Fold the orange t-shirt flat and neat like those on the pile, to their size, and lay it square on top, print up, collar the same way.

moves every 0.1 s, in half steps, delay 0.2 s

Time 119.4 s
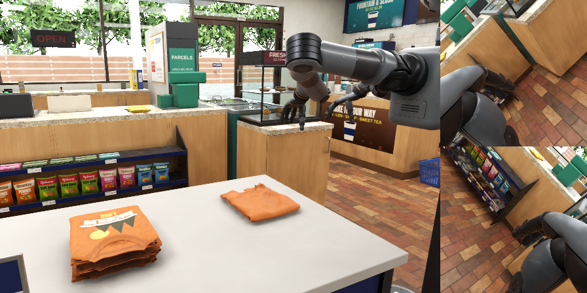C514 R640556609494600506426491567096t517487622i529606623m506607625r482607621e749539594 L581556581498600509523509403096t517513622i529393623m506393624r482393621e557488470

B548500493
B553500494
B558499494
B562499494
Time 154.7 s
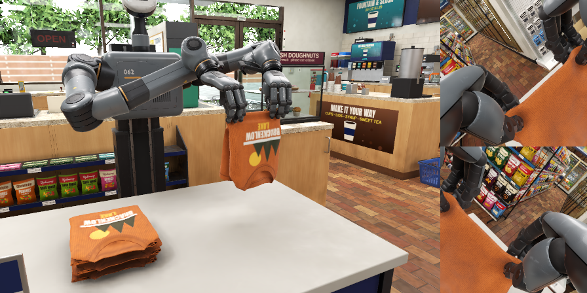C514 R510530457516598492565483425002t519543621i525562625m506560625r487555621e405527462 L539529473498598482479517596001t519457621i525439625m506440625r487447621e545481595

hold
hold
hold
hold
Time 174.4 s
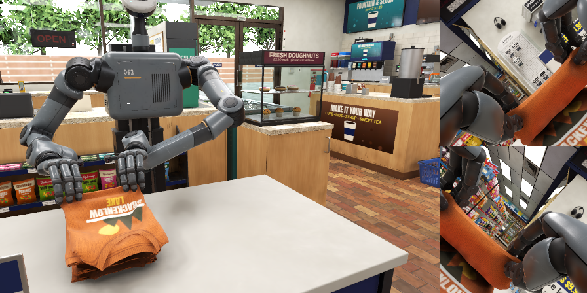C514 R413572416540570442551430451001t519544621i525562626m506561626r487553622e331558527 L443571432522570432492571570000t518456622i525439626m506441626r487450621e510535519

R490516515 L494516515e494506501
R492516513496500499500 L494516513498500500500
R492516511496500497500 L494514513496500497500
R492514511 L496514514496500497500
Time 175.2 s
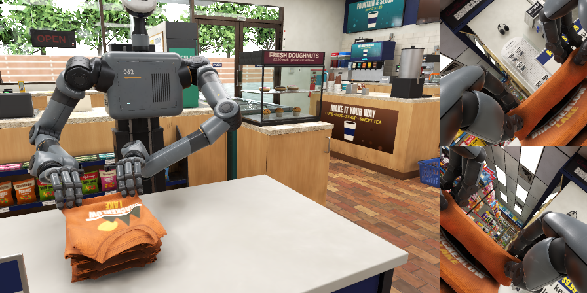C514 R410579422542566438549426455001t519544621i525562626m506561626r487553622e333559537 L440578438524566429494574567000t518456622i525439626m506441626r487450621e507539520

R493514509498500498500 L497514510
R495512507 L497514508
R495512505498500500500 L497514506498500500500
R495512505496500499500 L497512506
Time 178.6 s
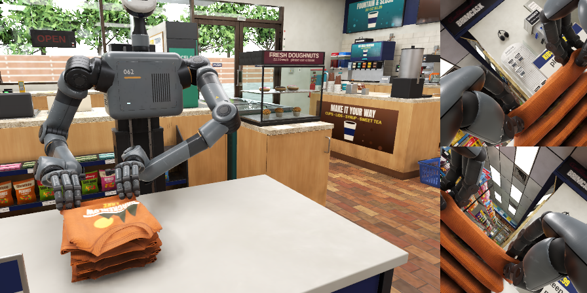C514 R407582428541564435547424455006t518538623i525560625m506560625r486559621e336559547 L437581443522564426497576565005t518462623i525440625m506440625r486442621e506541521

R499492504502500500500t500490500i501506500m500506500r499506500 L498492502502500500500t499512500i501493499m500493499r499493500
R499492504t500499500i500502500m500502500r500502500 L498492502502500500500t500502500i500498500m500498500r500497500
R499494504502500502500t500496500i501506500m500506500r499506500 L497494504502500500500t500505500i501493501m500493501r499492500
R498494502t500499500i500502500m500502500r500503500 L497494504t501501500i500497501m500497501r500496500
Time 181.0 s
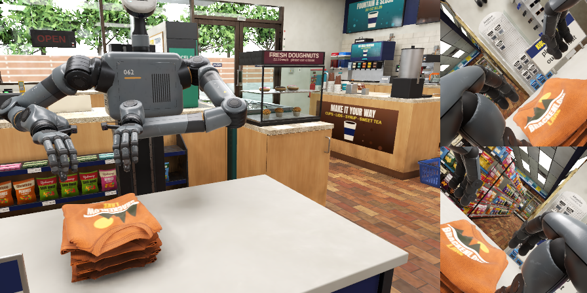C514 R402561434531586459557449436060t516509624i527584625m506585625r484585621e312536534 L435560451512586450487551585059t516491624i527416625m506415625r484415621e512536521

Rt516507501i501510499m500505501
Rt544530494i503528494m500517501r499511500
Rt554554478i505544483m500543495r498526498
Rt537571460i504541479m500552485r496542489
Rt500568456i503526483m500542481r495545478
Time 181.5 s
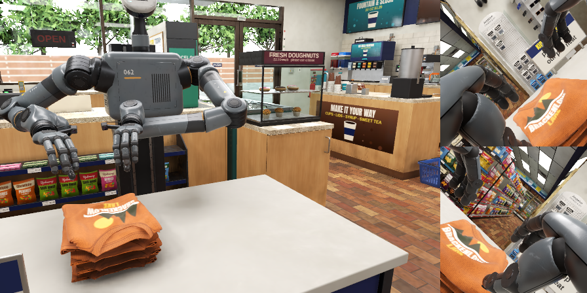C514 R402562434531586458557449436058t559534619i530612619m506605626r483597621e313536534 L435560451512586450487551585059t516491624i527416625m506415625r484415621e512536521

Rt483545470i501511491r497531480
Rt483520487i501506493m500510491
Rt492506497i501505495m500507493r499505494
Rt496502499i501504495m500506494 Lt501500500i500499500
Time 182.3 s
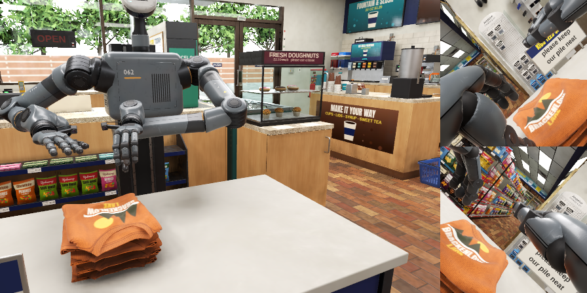C514 R402562434531586458557448436027t558603574i533641599m506653601r478644597e313536534 L435560451512586450487551585061t526488624i528410624m506412625r484414621e512536521

Lt501432456i503475483r496459481
Li501491492m500478486r498478486
Lt485480487i501495494m500491492r499490492
Lt491494497m500494494r499493494
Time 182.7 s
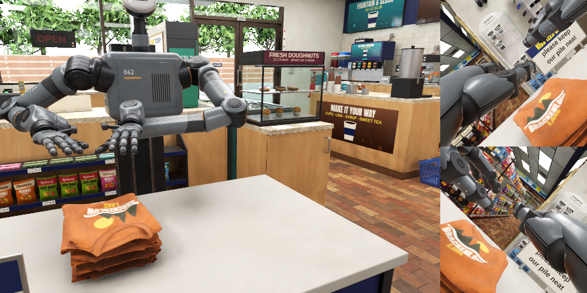C514 R402562434531586458557448436027t557603574i533641599m506653601r478644597e313536534 L435560451512586450487551585034t573410581i533362602m506356609r479365606e512536521

R503502496 L503502496t495497499m500495495r499494494
R513518478504498503500 L513518480504500501500
R524534457506496503500 L524534459506500503500
R529542445508494503500 L531542450507502505500t500500499e513494506
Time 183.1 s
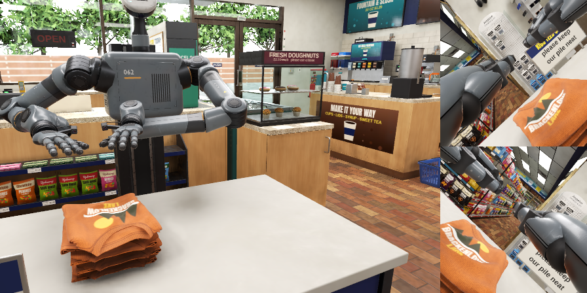C514 R403562433531586459557449436027t557603574i533641599m506653601r478644597e313537534 L435561450512586450487551585028t559398574i533358597m506348602r478356598e512536521

R529542445508494503500 L531544448508502503500
R529540449506496503500 L531542450506500503500t499500500
R529538449506496503500 L528540453505500505500
R531540450506496503500 L528540453505502505500
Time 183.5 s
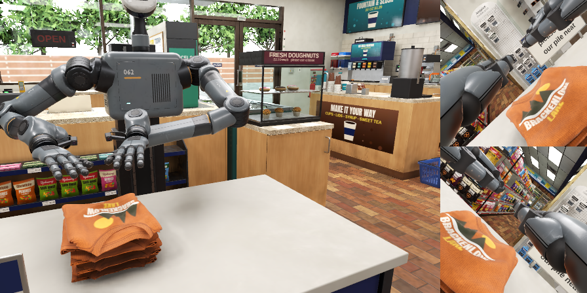C514 R410572420530589465561454435027t557603574i533641599m506653601r478644597e316540515 L442571438510589456486546588028t558397574i533358596m506347602r478356597e515536522

R531540448506496503500 L531540450506502503500e499494496
R531542448508496503500 L531542450506500503500e495494493
R527544451506496503500 L528544453505500505500e493500495
R516558470504498503500 L516558472e486516500
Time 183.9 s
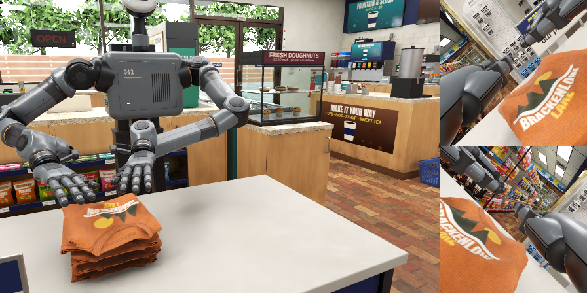C514 R415580411528591470564459435027t557603574i533641599m506653601r478644597e321541504 L448579428508591459486541590028t558397574i533358596m506347602r478356597e514535522

R507570491 L505570493e481526506
R500560502 L499562504500500500500
R499542504 L499542504
R500532502 L498532502
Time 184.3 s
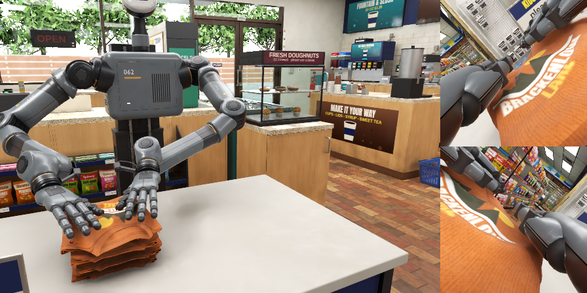C514 R418593405527592473566462435027t557603574i533641599m506653601r478644597e327545497 L451592423506592462485539591028t557397574i533358596m506347602r478356597e511538522

R500530500 L500528500
R500520500 L502518500
R500510500500500500500
Rt501500500 Lt501500500i500501502r500501501
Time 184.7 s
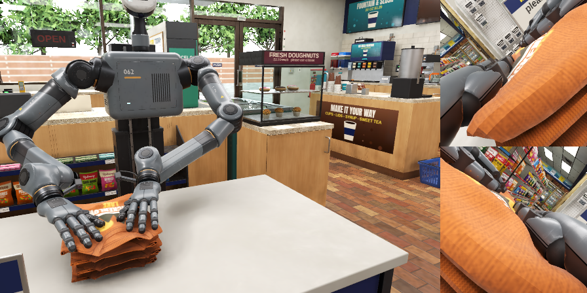C514 R418599405528592472565461435028t557603574i533642598m506653601r478644597e330548499 L450598424507592461485540591029t557397574i533357595m506346600r478355596e509541523

Ri500502497 Lm500502502
L500506500i500502503r500502502
R498508500i500502496m500499501 Lm500503503
Ri500502496
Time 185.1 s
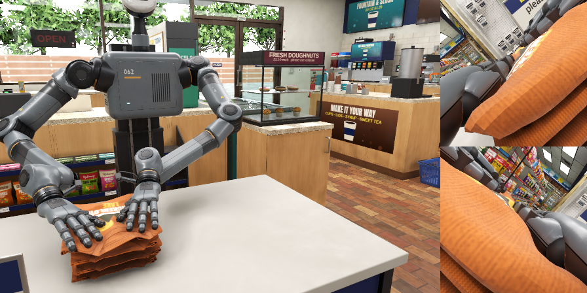C514 R418599405529592472565460436028t558603574i533642598m506653601r478644597e330549499 L450598424507592460485540590029t558397574i533356595m506346600r478355596e509542523

Ri500502495 Li500502503
Ri500503494
Ri500503493 Li500503503m500503503r500502502
Ri500500501 Li500501501
Ri500500502 Li500501501m500503504
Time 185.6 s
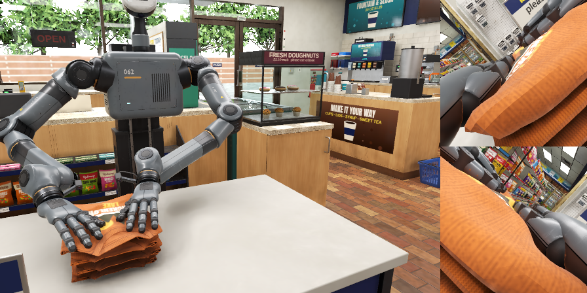C514 R418599405529592472565460435029t558603574i534644593m506653601r478644597e330549499 L450598424507591460485540590029t558397574i533356596m506347600r478355596e509542523

Ri500497505 Li500503502
Lt499499500
Li500503503
Lr500501502
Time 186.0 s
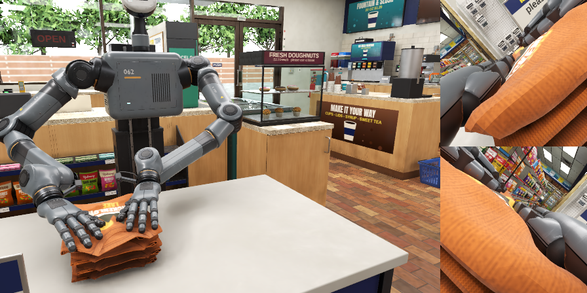C514 R418599405529592472565460435028t558603574i533643595m506653601r478644597e330549499 L450598424507591460485541590028t558397574i533357596m506347601r478356597e509542523

Lt501500500
Lt500500499
Lt499500500r500502502
Lt497499500i500503503
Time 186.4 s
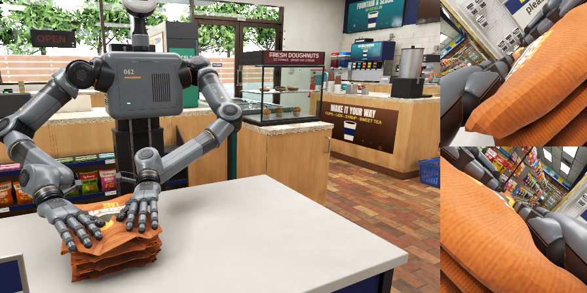C514 R418599405529592472565460435028t558603574i533643596m506653601r478644597e330549499 L450598424507591460485541590028t559397574i533357596m506347601r478356597e509542523

Ri500500501 Lt494498501i500503504
Rm500500501 Lt497499500
Lt501500500
Rm500499502 Lt502501500
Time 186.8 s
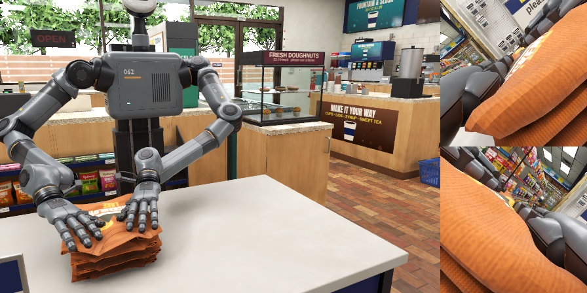C514 R418599405529592472565460435029t558603574i533644596m506653601r478644597e330549499 L450598424507591460485541590027t556396574i533357596m506347601r478356597e509542523

Ri500499500m500500501 Lt502501500
hold
Ri500500499m500500499 Lt502501500m500503503
Rt500500501i500500499 Li500503502
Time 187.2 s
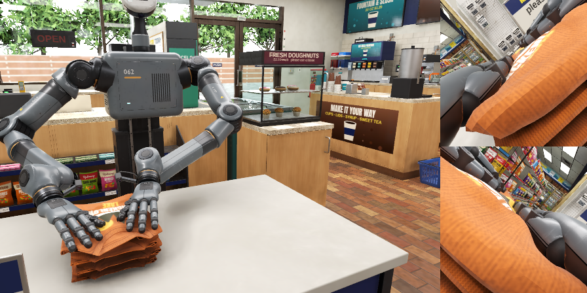C514 R418599405529592472565460436028t558603574i533642597m506654601r478644597e330549499 L450598424507591460485541590028t557396574i533357597m506347601r478356597e509542523

Ri500500499 Lr500501501
Ri500500498m500501498
Ri500500497 Li500502503
Rm500501497
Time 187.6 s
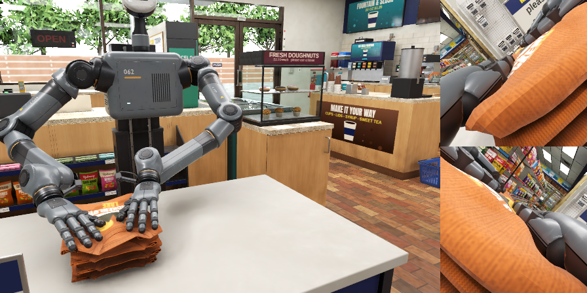C514 R419599405529591472565459436028t558603574i533641599m506653602r478644597e330549499 L450598424507591460485541590028t558397574i533358596m506347601r478356597e509542523

Ri500503493m500501497
Ri500503494m500501496
Rt500500499i500501500
Ri500499503m500501496
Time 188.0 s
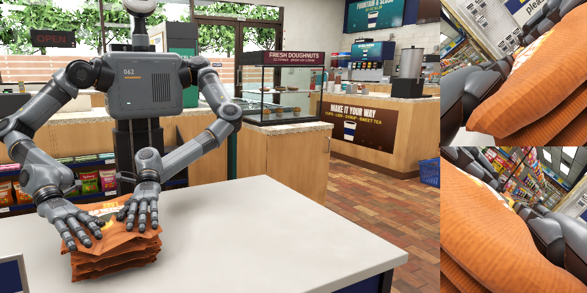C514 R418599405529592472565460436029t558603574i534644593m506654600r478644597e330549499 L450598424507591460485541590028t558397574i533357597m506347601r478356597e509542523

Rm500499499
Ri500498504m500500502 Lt500500501
Ri500499502m500501501
Ri500500501m500500502 Lm500503504
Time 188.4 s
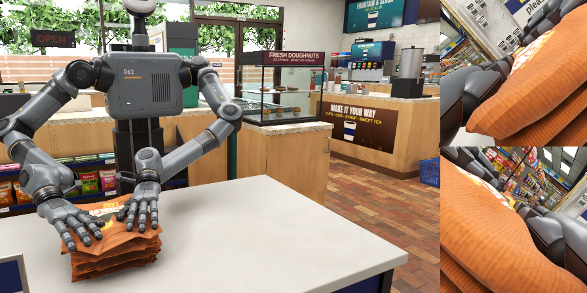C514 R418600405529592472565460435029t557603573i533643595m506654598r478644597e330549499 L450598424507591460485541590028t558397574i533357597m506347601r478356597e509542523

Rm500498503 Lt499500500
Lt500500499
Rm500498502 Lt500499499
Lm500503503
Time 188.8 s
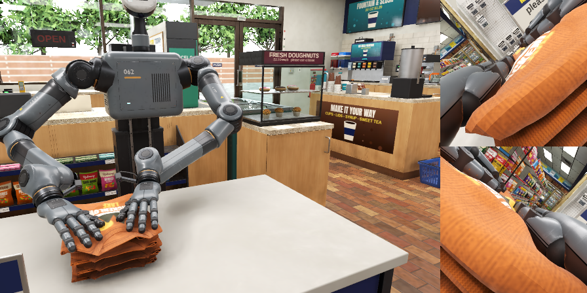C514 R418599405529592472565460435029t557603573i533643596m506654600r478644597e330549499 L450598424507591460485541590028t558397575i533357597m506347602r478356597e509542523

Rt501499501i500499501m500499501
Rm500499501
R500504500t500500501 L500506500
R498474502t499500500 L500476502r500501501
R495440505t498501500 L497440506e521472491
R487438522 L489438521i500501501m500501501
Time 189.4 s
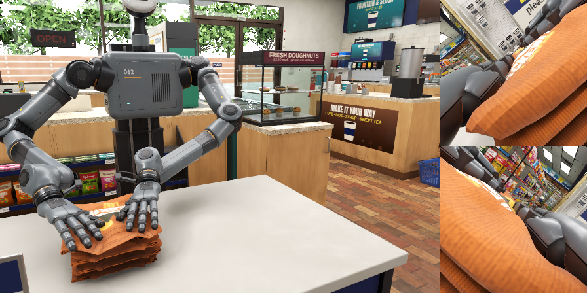C514 R418599406528592472565460435028t558603574i533643597m506652602r478644597e330549499 L450598424507591460485540590027t558397573i533358597m506347602r478356597e509542523

R478464544t501500500m500501500 L478464542i500499498m500498498r500499499
R473484555i500500499 L473482553i500498498m500498497
R473490553 L471488553i500498498m500498498e505506509
R479514538 L479516538e499510508
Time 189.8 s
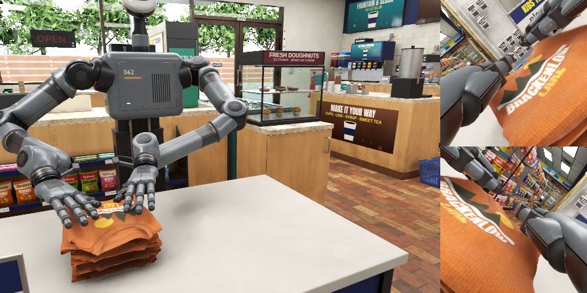C514 R415589412528592472565461435028t557603574i533642597m506653601r478644597e324544502 L447588430506592461485539591026t558397573i533359598m506349603r478356597e513539523

R489546519 L489546521e491518509
R497560506 L495560507e487522508
R500556500 L498556500e485518506
R500536500 L500536500
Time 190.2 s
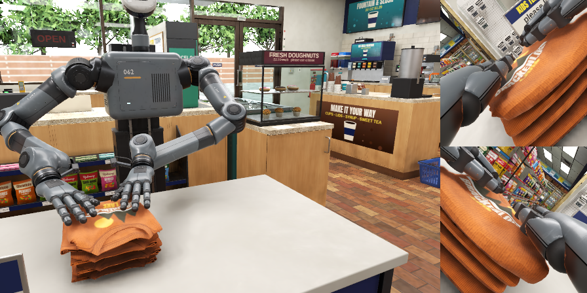C514 R411594419528592472565461435028t558603574i533642596m506653602r478644597e320544510 L443593437507592461485539591028t558397573i533357597m506347602r478356597e512541525

R500514502i500500501m500499500
R498478502 L500476502t499500501
R497440504m500498501r500500501 L497440504m500502502
R489440519m500499499 L489438519i500501501e517482494
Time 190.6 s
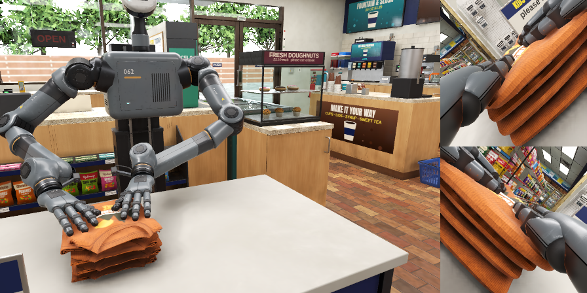C514 R411599419529592472565460436029t557603574i533644595m506654601r478644596e323547512 L443598437507592461485540590029t558397573i533356595m506346600r478355596e510544526

R481464540m500499500 L481464538t501500500e508492499
R475482549 L476482547e501504506
R476490547m500504495 L474490547t501500500e497510508
R482516532 L481516534e493514507
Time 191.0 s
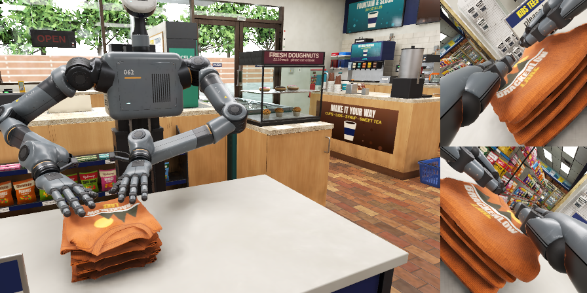C514 R408589424528592472565461435026t557603574i533643597m506648607r478645597e317541514 L440588442506592461485539591028t559397574i533358597m506348602r478356597e513542526

R490546517 L490546517e491518509
R497560506 L495558505e489518509
R500556500m500499500 L500556502t499499500e489516509
R500536500m500503496 L502536500
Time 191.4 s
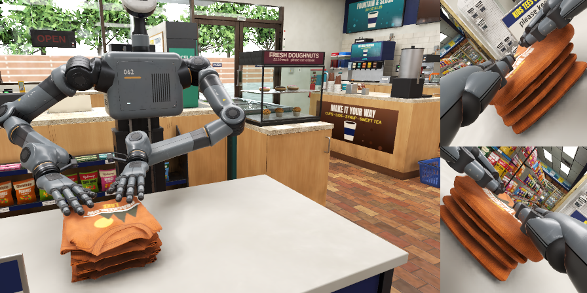C514 R405594431528592473565461435027t557603574i533643597m506650606r478644597e315540522 L437593449506592461485539591028t559397574i533358597m506348602r478356597e512544528

R498514502m500500499 L500512502
R497480504m500500499 L500476502t496499500
R497442504m500500498 L498438502t495498500r500501501e515482492
R489440519m500500498 L490438517e511484491
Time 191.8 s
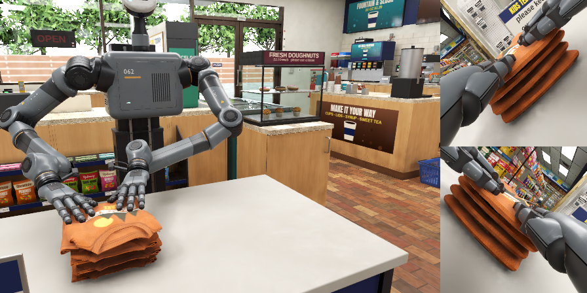C514 R405597431529592472565460436027t557603574i533643596m506651605r478645597e317543524 L437596449507592461485540591029t560398574i533357596m506346600r478355596e510546529

R481464536m500504495 L481464536t495498500
R478482544 L478482544t500500501
R478490544m500504495 L476490543t502501500
R484516530m500499500 L484516530t501501500
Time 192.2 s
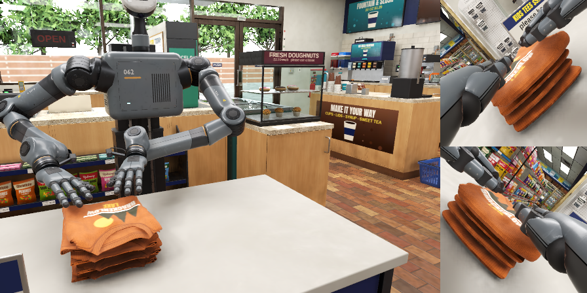C514 R402589436528592472565461435027t557603574i533643597m506650606r478645597e313537526 L434588454506592461485539591027t555396574i533357597m506347602r478356597e512545528

R490546515 L492546517t498499500e491512507
R495560505m500503496 L495558505t499499500e491512505
R500556502 L498554502t496498500e491512507
R500536500m500506493 L500536502t501500500
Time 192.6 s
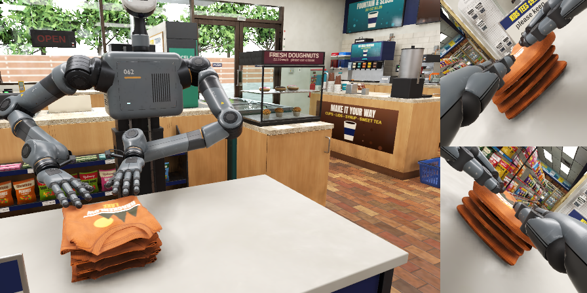C514 R399594441528592472565461435025t557603574i533643597m506647609r478645597e312535534 L431593460507592461485539591028t558397574i533357597m506347602r478356597e510548530

R500514502m500500499 L500512502
R500476500m500500499 L502474498
R500436498m500500498 L501434496e514482488
R497410506m500500498 L497408504e514476484
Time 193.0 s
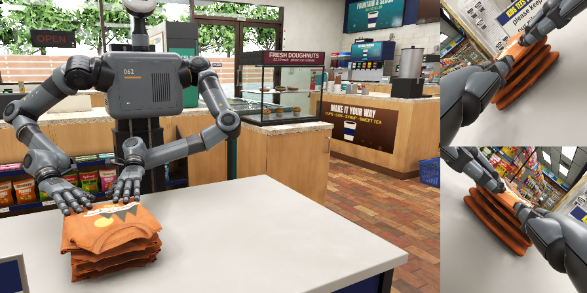C514 R399597442529592472565460435027t557603574i533643597m506651604r478645597e314538535 L431596460507592461485540591029t558397574i533357596m506346600r478356597e509549530

R492402517m500500499 L492402515e508480485
R489410525m500499500 L489410525e500486486
R486426528m500504495 L486426528e494492487
R487438524e477410507 L484438526e489494489
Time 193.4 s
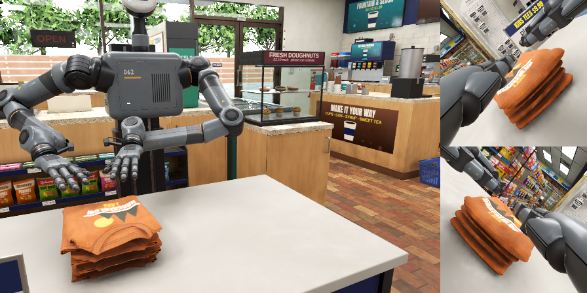C514 R397580444528592472565461435026t557603574i533643597m506649607r478645597e309528535 L430579462506592461485539591028t558397574i533357597m506347602r478356597e510546528

R492462517e485424492 L490462515
L497486506
R502500500
Rm500499500
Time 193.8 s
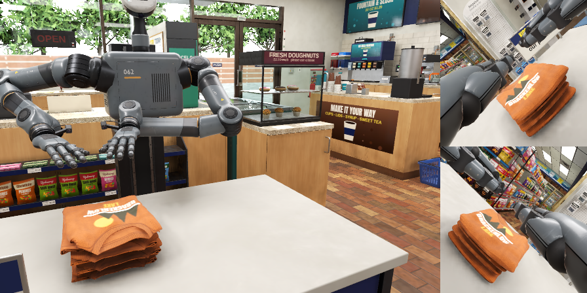C514 R395569448528592473565461435027t557603574i533643597m506650605r478645597e304511537 L427568466506592461485539591028t558397574i533357597m506347602r478356597e509545526

Rm500503496
Rm500499500
Rm500505494 L498500500
L498502500
hold
